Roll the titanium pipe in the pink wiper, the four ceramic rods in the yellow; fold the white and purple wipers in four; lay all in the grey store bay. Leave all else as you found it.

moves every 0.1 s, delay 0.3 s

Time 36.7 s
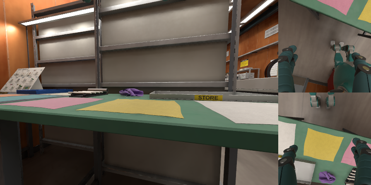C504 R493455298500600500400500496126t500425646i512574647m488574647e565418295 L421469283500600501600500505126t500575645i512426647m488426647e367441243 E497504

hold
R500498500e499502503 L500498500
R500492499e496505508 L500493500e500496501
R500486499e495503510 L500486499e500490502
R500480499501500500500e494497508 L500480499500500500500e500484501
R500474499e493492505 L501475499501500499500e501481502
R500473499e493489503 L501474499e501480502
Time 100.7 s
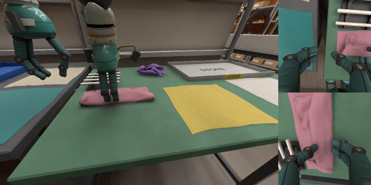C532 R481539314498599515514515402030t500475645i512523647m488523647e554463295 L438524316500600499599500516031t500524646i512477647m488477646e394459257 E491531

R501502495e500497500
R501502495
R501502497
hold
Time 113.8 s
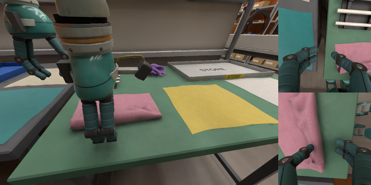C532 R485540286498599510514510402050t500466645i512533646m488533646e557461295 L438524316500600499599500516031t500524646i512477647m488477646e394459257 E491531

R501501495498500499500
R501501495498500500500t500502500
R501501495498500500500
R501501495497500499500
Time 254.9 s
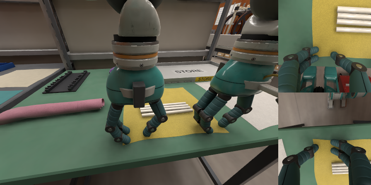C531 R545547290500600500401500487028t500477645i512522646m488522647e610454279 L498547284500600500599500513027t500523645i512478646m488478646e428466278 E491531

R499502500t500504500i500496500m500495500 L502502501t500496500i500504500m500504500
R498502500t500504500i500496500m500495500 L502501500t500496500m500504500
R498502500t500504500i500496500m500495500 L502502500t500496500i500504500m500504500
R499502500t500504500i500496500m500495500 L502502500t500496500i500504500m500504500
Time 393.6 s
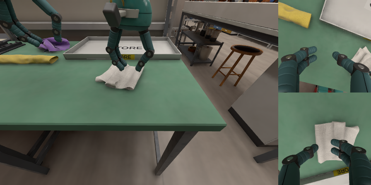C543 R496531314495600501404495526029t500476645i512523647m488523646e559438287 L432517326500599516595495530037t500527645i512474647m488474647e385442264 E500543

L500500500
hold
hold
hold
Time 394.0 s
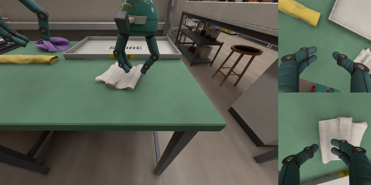C543 R498533315495600500404495528029t500476645i512523647m488523646e560439288 L429516323500599517594494535037t500527645i512474647m488474647e381442260 E500543

R500502500
R500504500
R501506501
R501507501
R501508500
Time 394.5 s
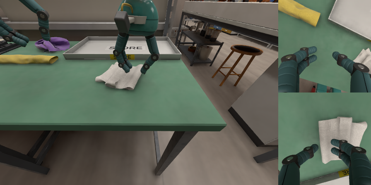C543 R498534315495600500404495528029t500476645i512523647m488523646e560439288 L429516323500599517594495534037t500527645i512474647m488474647e381442260 E500543

R501508500
R501507501
R501504501
R500502500
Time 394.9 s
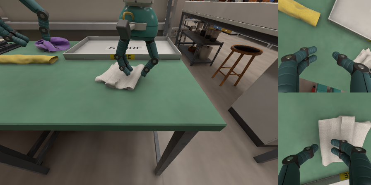C543 R499537316495600500404495528029t500476645i512523647m488523646e560441288 L429516323500599517594495534037t500527645i512474647m488474647e381442260 E500543

hold
hold
hold
hold
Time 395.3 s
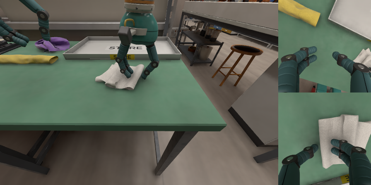C543 R499539316495600500404496528029t500476645i512523647m488523646e560443288 L429516323500599517594495534037t500527645i512474647m488474647e381442260 E500543

R500501500
R500503500
R500503500
R500503500
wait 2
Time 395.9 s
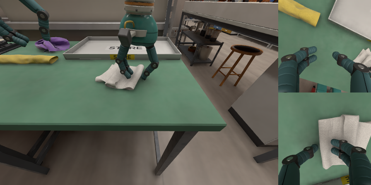C543 R499539316495600500404496528029t500476645i512523647m488523646e560443289 L429516323500599517594495534037t500527645i512474647m488474647e381442260 E500543

hold
Rt500503500i500496500m500496500
Rt500504500i500495500
Ri500495500m500496500
Rt500504500i500495500m500496500
R501502500t500504500i500495500m500496500
Ri500495500m500496500 L500500500
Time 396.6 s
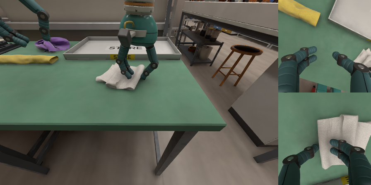C543 R499539316496600500404496528024t500479645i512519647m488520646e560443289 L429516323500599517594495534037t500527645i512474647m488474647e381442260 E500543

Rt500504500i500495500m500496500
Rt500504500i500495500m500496500
Rt500504500i500495500m500496500
R500503500t500504500i500495500m500496500
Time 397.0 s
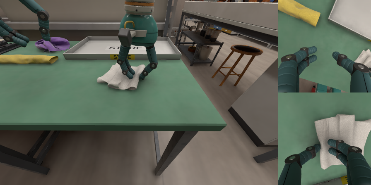C543 R499539316495600500404495528016t500482645i512515647m488516646e560443289 L429516323500599517594495534037t500527645i512474647m488474647e381442260 E500543

Rt500504500i500495500m500496500
Rt500505500i500494500m500496500
Rt500505500i500499500m500495500
Rt500501499i500499499m500495500
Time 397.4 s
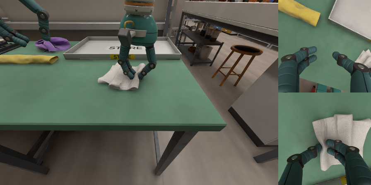C543 R499539316495600500404495528009t500486645i512511647m488512646e560443289 L429516323500599517594495534037t500527645i512474647m488474647e381442260 E500543

R501503500t500500499m500495500
Rm500495500
Rm500495500
Rm500495500
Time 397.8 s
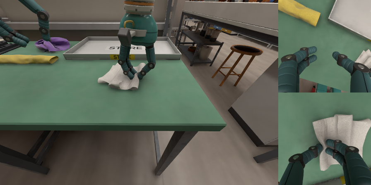C543 R498539316495600500404495528006t500486646i512511647m488508647e560443289 L429516323500599517594495534037t500527645i512474647m488474647e381442260 E500543

Rm500497500
Rt500507498i500495498m500496498
Rt500513495i500491496m500492496
Rt500516493i500488495m500489494
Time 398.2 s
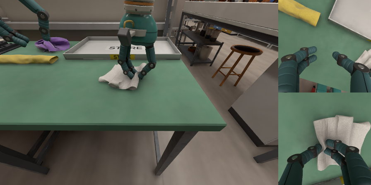C543 R498539316495600500404495528006t500485646i512511647m488504647e560443289 L429516323500599517594495534037t500527645i512474647m488474647e381442260 E500543

Rt500515493i500489496
hold
hold
R501503500
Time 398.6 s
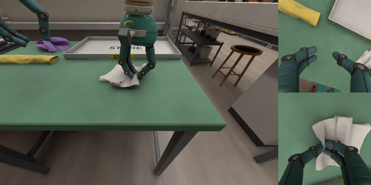C543 R499539316495600500404495528000t500488645i512506645m488504646e560443289 L429516323500599517594495534037t500527645i512474647m488474647e381442260 E500543

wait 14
R499495500
R498490500
R495483501500500499500
R492477502500499498500
R488475502500497498500
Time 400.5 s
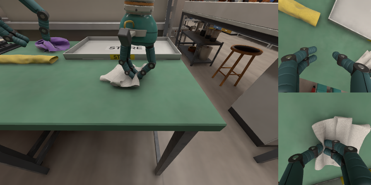C543 R499538316495600500404495528000t500488645i512506645m488503646e560443289 L429516323500599517594495534037t500527645i512474647m488474647e381442260 E500543

R487477502499497498500
R488476503499497498500e487489496
R491475502500496498500
R495474501500495498500
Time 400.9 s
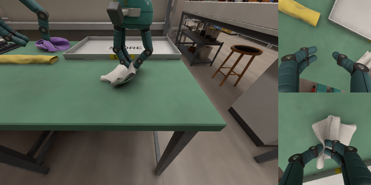C543 R495529317497600500404498526000t500488645i512506645m488504646e558439288 L429516323500599517594495534037t500527645i512474647m488474647e381441260 E500543

R499474500500495499500
R501473500500494500500
R503473499500494500500
R506474498500494500500e507485495
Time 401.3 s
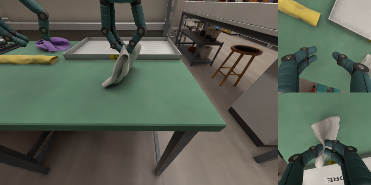C543 R491519317501600499402501520000t500488645i512506645m488504646e554434286 L429516323500599517594495534037t500527645i512474647m488474647e382442260 E500543

R507475498500494500500e508485495
R507481499500495500500e507490496
R505488499500497500500
R502493499
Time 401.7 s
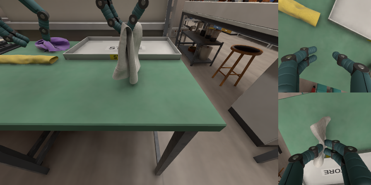C543 R493507317500600500401500512000t500488645i512506645m488504646e556428284 L429516323500599517594495534037t500527645i512474647m488474647e381442260 E500543

R501499500
hold
hold
hold
